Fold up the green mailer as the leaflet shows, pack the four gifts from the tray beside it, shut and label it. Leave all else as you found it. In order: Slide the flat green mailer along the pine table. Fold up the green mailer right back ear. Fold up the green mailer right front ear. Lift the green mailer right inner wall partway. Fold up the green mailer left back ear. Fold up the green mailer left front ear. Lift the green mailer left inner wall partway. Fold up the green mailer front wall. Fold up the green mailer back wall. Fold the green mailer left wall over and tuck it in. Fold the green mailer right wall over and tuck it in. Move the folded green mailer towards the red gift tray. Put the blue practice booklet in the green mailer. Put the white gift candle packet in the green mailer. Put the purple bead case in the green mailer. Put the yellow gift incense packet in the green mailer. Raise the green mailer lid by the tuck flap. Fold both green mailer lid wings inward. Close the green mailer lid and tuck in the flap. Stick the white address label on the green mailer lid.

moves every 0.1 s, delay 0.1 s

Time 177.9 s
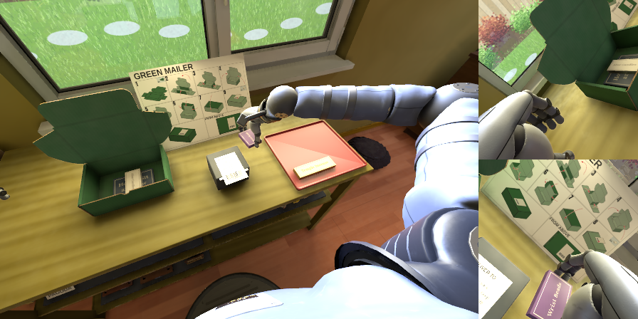C552 R502620368500600501449499586066t515503624i524585626m506585625r490543556l478541551e591560329 L348613301504598521484521404040t515481625i521426626m504426626r487425621l472424610e375599204 E480552

R455500486500504500500
R456499487500503500500
R456500486500503500500
R455500486500504500500e453502513
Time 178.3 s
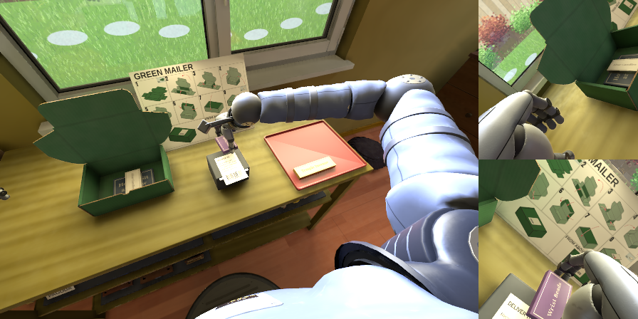C552 R482621362500600501454499589066t515503624i524585626m506585625r490543556l478541551e572562337 L348613301504598521484521404040t515481625i521426626m504426626r487425621l472424610e375599204 E480552

R455500486500504500500e452501510 Le499498499
R455499486500504500500e452504506
R456500486500504501500e453503503
R456501486500503501500e453503500
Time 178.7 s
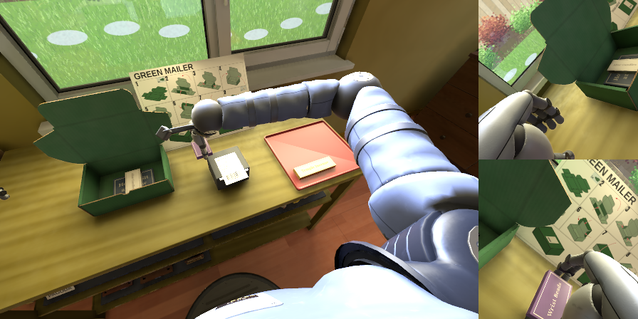C552 R462621356500600500460500592066t515503624i524585626m506585625r490543556l478541551e550563340 L348613301504598521484521404040t515481625i521426626m504426626r487425621l472424610e375599203 E480552

R455500486500502500500e453503497
R455501486500502500500e453502494
R456501487
R456501487501501500500
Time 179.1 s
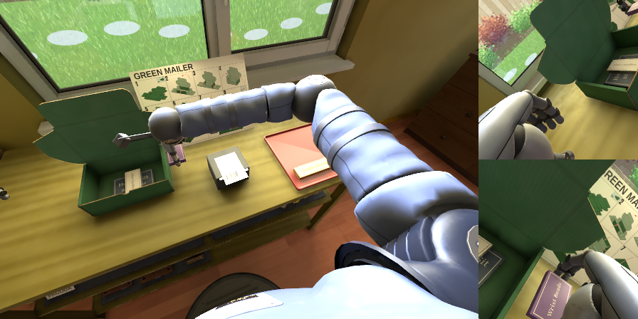C552 R444621351500600500463500593066t515503624i524585626m506585625r490543556l478541551e534563338 L348613301504598521484521404040t515481625i521426626m504426626r487425621l472424610e375598203 E480552

R455502487
R455501487
R455501488e459511478
R457503488
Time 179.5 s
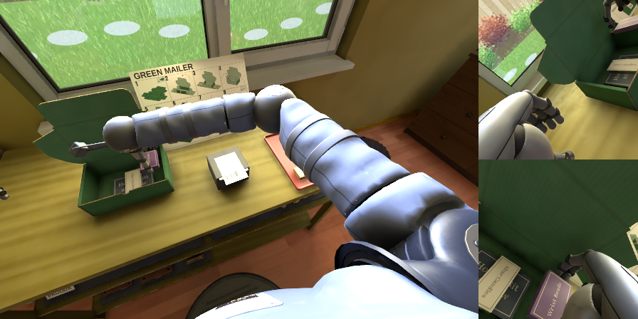C552 R422621344500600501464499593066t515503624i524585626m506585625r490543556l478541551e509567329 L348613301504598521484521404040t515481625i521426626m504426626r487425621l472424610e375598203 E480552

R464508490
R473514492
R484523495
R493530499
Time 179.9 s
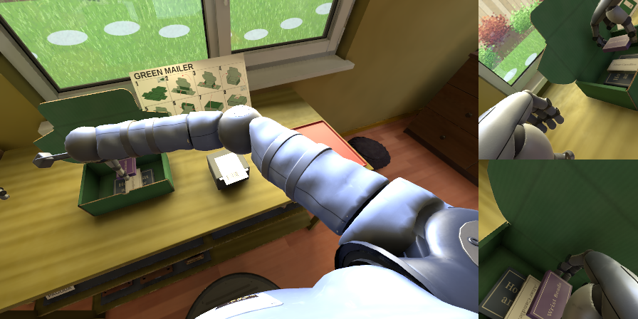C552 R407626340500600501464500593066t515503624i524585626m506585625r490543556l478541551e497572319 L348613301504598521484521404040t515481625i521426626m504426626r487425621l472424610e375598204 E480552

R498529500
R500523500e500518493
R501517500e502516495
R501513500
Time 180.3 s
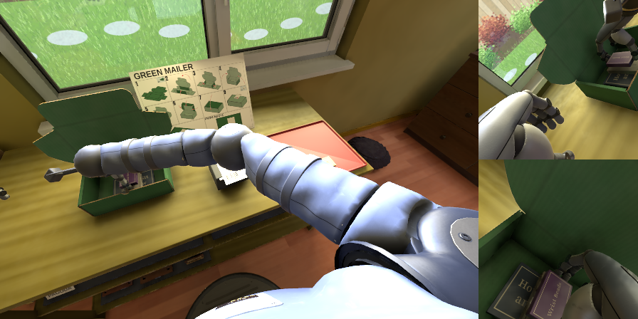C552 R406639340500600501464499593066t515503624i524585626m506585625r490543556l478541551e496579316 L348613301504598521484521404040t515481625i521426626m504426626r487425621l472424610e375599203 E480552

R500507500
R500502500
hold
hold
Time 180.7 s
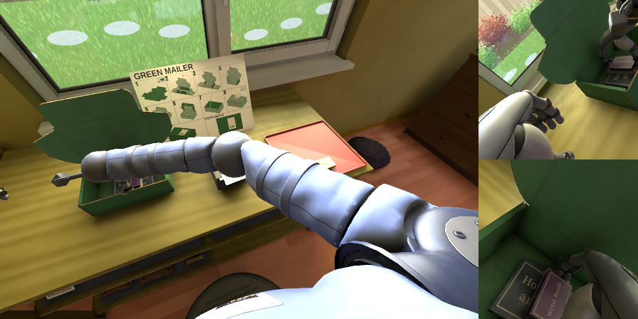C552 R406641340500600501464499593066t515503624i524585626m506585626r490543556l478541551e496580315 L348613301504598521484521404040t515481625i521426626m504426626r487425621l472424610e375599203 E480552

Rt500504501i499498500m500497500
Rt500501500i500499500m500499500
Rt500499500i500502500m500502500
Rt500498500i500503500m500503500
Rt500497500i500505500m500505500
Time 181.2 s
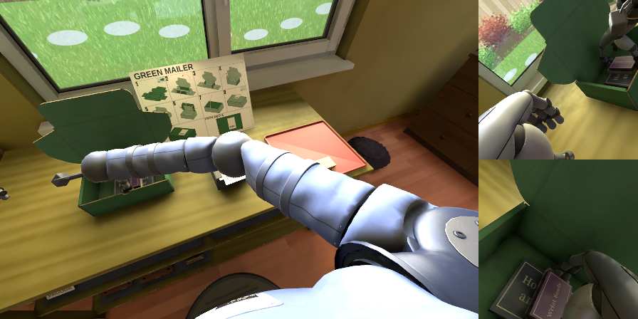C552 R406641340500600501464499593069t515501624i524586626m506586626r490543556l478541551e496580315 L348613301504598521484521404040t515481625i521426626m504426626r487425621l472424610e375599203 E480552

Rt500497500
Rt500499500i500505500m500506500r500499502l501498502
Rt500501500m500504500r500498506l501498505
Rt500502500r500498504l500499504
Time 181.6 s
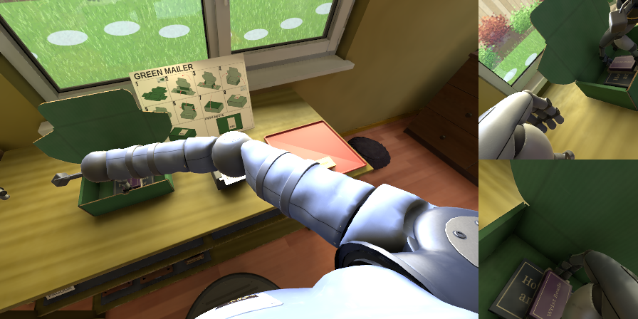C552 R406641340500600501464499593078t515499624i524591626m506592626r490543557l478540552e496580315 L348613301504598521484521404040t515481625i521426626m504426626r487425621l472424610e375599203 E480552

Rr500498506l500499503
R500495500r500499505l500500502
R500485500r500499505
R501474500r500500502l501500502
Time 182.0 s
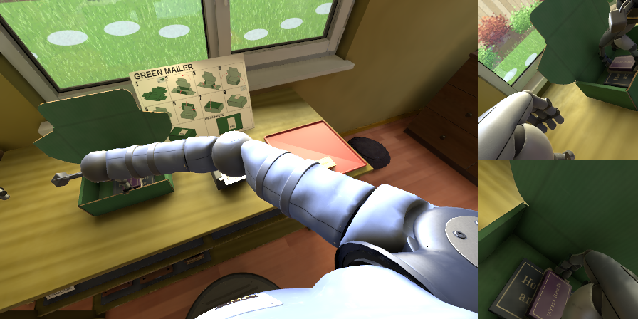C552 R406639340500600501464499593077t515501624i524593626m507593626r490540564l478539556e496579316 L348613301504598521484521404040t515481625i521426626m504426626r487425621l472424610e375599203 E480552

R504465500r500500501
R510466503l500500502
R519475505l500500502e518487518
R530485509e527493522
